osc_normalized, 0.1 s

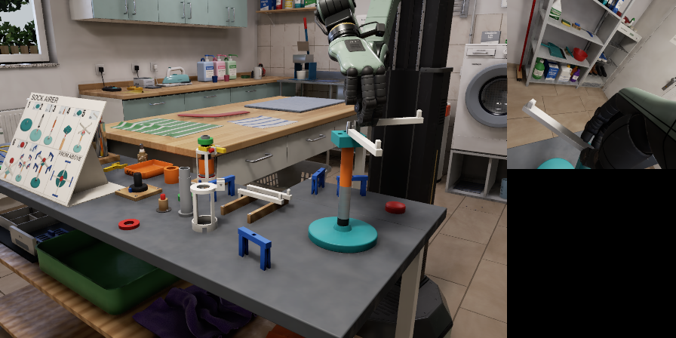R 668 270 268, -3 6 -100, 62 78 3, 6, tips 19 43 148, 30 69 150, 7 69 149, -14 52 67. Base. Camera 1409 692 402, -67 -68 -28, -71 70 0

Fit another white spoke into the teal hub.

[-0.001, 0.000, -0.022, 0.000, 0.000, 0.000, 1.00, 0.000, 0.000, 0.000, 0.000, 0.000, 0.000, 0.000, 0.000, 0.000, 0.000, 0.000, 0.000, 0.000, 0.000, 0.000]
